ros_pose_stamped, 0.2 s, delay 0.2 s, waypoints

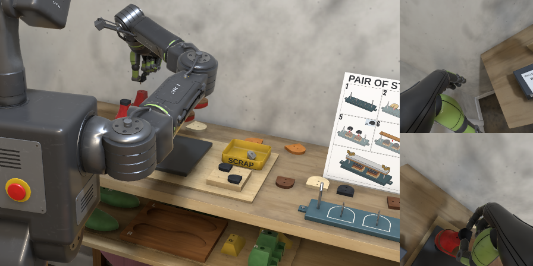R 637 -73 198, -5 0 -100, 98 -19 -5, 10, tips 18 29 107, 18 64 108, 6 45 63, -10 42 56, -22 41 51. L 504 270 297, 0 0 -100, -100 0 0, 96, tips 15 12 123, 21 -106 124, 4 -106 125, -13 -107 122, -28 -104 102. Base. Camera -855 -495 768, 89 15 -43, 18 -98 5
right_pose: {position: {x: 0.6372, y: -0.0730, z: 0.1984}, orientation: {x: -0.770, y: -0.638, z: 0.019, w: 0.017}}
right_gripper: {position: 0.0105}
right_thumb: {thumb_x: 0.0176, thumb_y: 0.0288, thumb_z: 0.1065}
right_index: {index_x: 0.0176, index_y: 0.0638, index_z: 0.1081}
right_middle: {middle_x: 0.0063, middle_y: 0.0447, middle_z: 0.0629}
right_ring: {ring_x: -0.0099, ring_y: 0.0422, ring_z: 0.0562}
right_little: {little_x: -0.0217, little_y: 0.0415, little_z: 0.0506}
left_pose: {position: {x: 0.5037, y: 0.2702, z: 0.2966}, orientation: {x: 0.707, y: -0.707, z: 0.000, w: 0.001}}
left_gripper: {position: 0.0960}
left_thumb: {thumb_x: 0.0151, thumb_y: 0.0120, thumb_z: 0.1231}
left_index: {index_x: 0.0211, index_y: -0.1057, index_z: 0.1242}
left_middle: {middle_x: 0.0040, middle_y: -0.1062, middle_z: 0.1253}
left_ring: {ring_x: -0.0125, ring_y: -0.1069, ring_z: 0.1215}
left_little: {little_x: -0.0281, little_y: -0.1044, little_z: 0.1022}
base: {forward: 0.0000, left: 0.0000, turn_left: 0.000}

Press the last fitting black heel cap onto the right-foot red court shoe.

right_pose: {position: {x: 0.6367, y: -0.0724, z: 0.1831}, orientation: {x: -0.762, y: -0.647, z: 0.005, w: 0.031}}
right_gripper: {position: 0.0000}
right_thumb: {thumb_x: 0.0172, thumb_y: 0.0331, thumb_z: 0.1040}
right_index: {index_x: 0.0187, index_y: 0.0571, index_z: 0.1048}
right_middle: {middle_x: 0.0063, middle_y: 0.0447, middle_z: 0.0628}
right_ring: {ring_x: -0.0104, ring_y: 0.0417, ring_z: 0.0568}
right_little: {little_x: -0.0210, little_y: 0.0407, little_z: 0.0512}
left_pose: {position: {x: 0.5039, y: 0.2706, z: 0.2963}, orientation: {x: 0.707, y: -0.707, z: 0.000, w: 0.001}}
base: {forward: 0.0001, left: -0.0005, turn_left: 0.000}
